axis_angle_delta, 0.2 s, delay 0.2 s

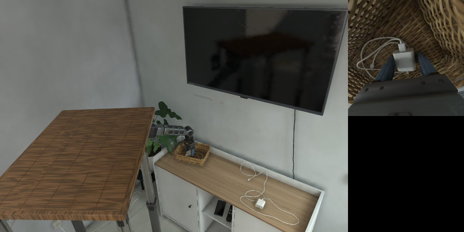R 826 -454 31, 0 0 -100, 76 65 0, 63. Camera -913 -553 1420, 86 10 -50, 7 -99 -8

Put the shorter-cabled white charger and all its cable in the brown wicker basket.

position: 0.0 0.0 1.5; rotation: -0.59 0.00 0.81 0.1
